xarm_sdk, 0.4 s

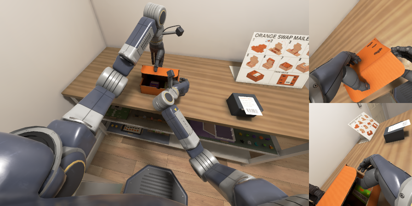R 601 -17 121, 89 27 -36, 27 -96 -6, 24, tips 16 28 124, 21 66 125, 4 67 125, -13 64 121, -28 67 110. L 620 101 170, -44 4 -90, -90 7 44, 80, tips 15 1 124, 21 -94 125, 4 -94 125, -13 -95 121, -27 -92 108. Base. Head 12 53. Camera 107 16 539, 59 12 -80, 20 -98 0
right.set_servo_cartesian([600.6, -16.6, 121.3, -170.0, -68.4, 6.2])
right.set_gripper_position(210)
right.move_thumb(15.6, 27.9, 124.1)
right.move_index(21.2, 66.2, 125.1)
right.move_middle(4.1, 66.9, 124.9)
right.move_ring(-12.6, 64.1, 121.3)
right.move_little(-27.9, 66.9, 109.6)
left.set_servo_cartesian([620.0, 100.9, 170.2, 154.0, 0.0, -94.7])
left.set_gripper_position(706)
left.move_thumb(15.1, 0.8, 124.5)
left.move_index(20.7, -93.9, 125.4)
left.move_middle(4.0, -94.0, 125.2)
left.move_ring(-12.7, -94.7, 121.4)
left.move_little(-27.0, -92.4, 108.0)
base.move(0.0, 0.0, 0.0)
head.move(11.6, 52.8)

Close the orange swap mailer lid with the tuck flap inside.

right.set_servo_cartesian([564.5, -42.9, 127.9, -161.9, -68.6, 14.5])
right.set_gripper_position(203)
right.move_thumb(14.6, 27.9, 124.1)
right.move_index(21.0, 65.0, 125.1)
right.move_middle(4.1, 66.5, 124.9)
right.move_ring(-12.9, 65.7, 121.4)
right.move_little(-27.9, 67.4, 109.7)
left.set_servo_cartesian([619.3, 100.9, 169.5, 154.3, 0.1, -94.6])
left.set_gripper_position(703)
left.move_thumb(15.2, 0.6, 124.6)
left.move_index(20.7, -94.0, 125.4)
left.move_middle(3.8, -94.5, 125.2)
left.move_ring(-12.6, -95.3, 121.3)
left.move_little(-27.3, -95.4, 106.7)
